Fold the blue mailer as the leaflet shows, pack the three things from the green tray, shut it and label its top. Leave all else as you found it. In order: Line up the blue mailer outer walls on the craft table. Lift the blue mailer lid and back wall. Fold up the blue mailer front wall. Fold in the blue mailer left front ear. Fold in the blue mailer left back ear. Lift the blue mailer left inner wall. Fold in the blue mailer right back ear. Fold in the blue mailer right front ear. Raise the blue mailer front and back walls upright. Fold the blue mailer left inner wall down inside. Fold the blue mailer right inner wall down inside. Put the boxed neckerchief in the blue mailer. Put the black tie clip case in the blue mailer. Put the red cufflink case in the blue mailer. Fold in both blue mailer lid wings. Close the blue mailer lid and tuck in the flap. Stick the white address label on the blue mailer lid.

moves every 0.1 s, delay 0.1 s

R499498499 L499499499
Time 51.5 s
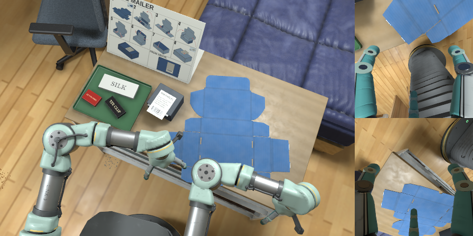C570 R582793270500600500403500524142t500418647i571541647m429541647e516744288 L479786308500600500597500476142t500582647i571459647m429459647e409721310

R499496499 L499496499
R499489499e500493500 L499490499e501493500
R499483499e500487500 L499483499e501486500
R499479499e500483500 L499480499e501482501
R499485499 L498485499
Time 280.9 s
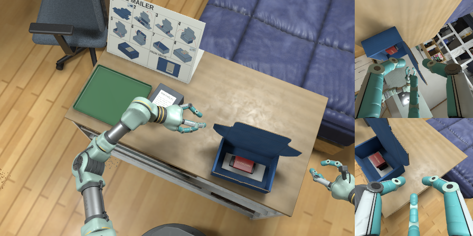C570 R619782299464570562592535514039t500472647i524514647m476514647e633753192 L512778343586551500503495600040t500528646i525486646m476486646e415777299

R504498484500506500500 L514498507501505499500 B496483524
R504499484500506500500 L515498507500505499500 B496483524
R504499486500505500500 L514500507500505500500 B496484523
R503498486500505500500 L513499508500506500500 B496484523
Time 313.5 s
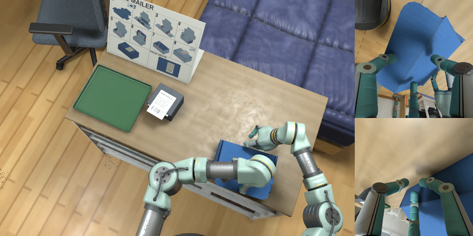C570 R568812334460591514486509401025t500480647i518511647m483511647e606759257 L555789297505599513432494573077t500547647i541477647m460477646e484745284

R498498495 L493496482515500494500
R498498495 L494498484516500493500
R498498496 L496501490515500494500
L497504496513500495500
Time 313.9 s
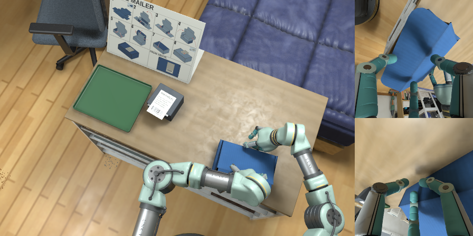C570 R568812333460591514486509401025t500480647i518511647m482510647e607759256 L553789292511595530432486572077t500547647i541477647m460477646e479744285

L499505499513501496500
L499505499513501495500
L499505500514501495500
L499505501514500495500
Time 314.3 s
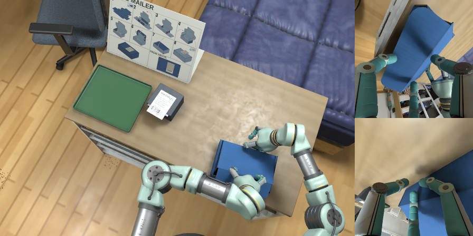C570 R568812333460591514486509401024t500480647i518511647m482510647e607759256 L554791292517587545431478569078t500547647i541477647m460477646e477747286

L499506502513500495500e499517499
L500506503512500496500e499518499
L500505504510500496500i498501499e498518499
L501501506509500497500
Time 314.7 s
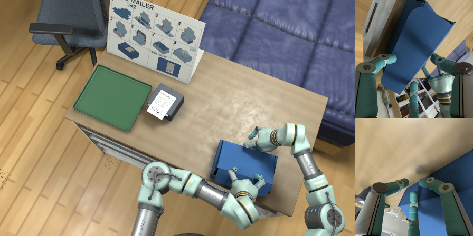C570 R568812333460591514486509401024t500480647i518511647m482510647e607759256 L554793293521579557430471565078t500547647i542476647m460477646e477751286

L502498507507500497500
Rm500502500 L502496508505500498500
L501497506i497502500
L500498504502500499500i496502500
